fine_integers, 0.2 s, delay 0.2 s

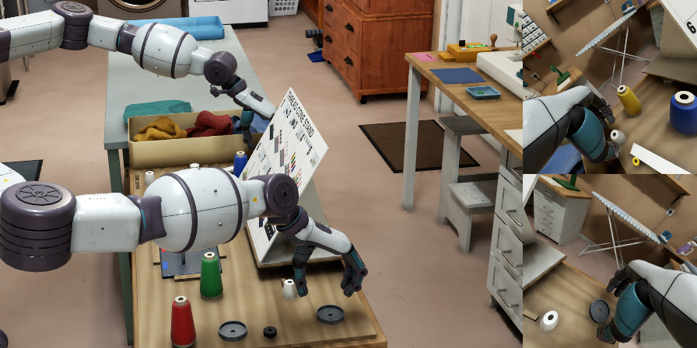R 887 -375 86, -1 0 -100, 100 -2 -1, 70, tips 21 13 153, 33 103 155, 9 103 154. L 879 418 78, 0 0 -100, -95 30 0, 39, tips 21 -28 153, 33 -88 155, 9 -88 154. Base. Camera 563 -1747 971, 13 90 -41, 99 -15 -2
88676,-37494,8626,-22340,-21934,151,6971,2150,1285,15345,3341,10275,15456,873,10318,15429,87883,41777,7813,-18605,25287,-46,3925,2085,-2816,15302,3332,-8810,15452,887,-8753,15446,0,0,0

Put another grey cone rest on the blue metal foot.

89881,-37909,5887,-22661,-21739,89,7038,2165,1249,15343,3338,10273,15454,870,10269,15451,87863,41750,7826,-18606,25292,-57,3930,2090,-2815,15298,3330,-8751,15442,889,-8748,15450,-2,-8,-2
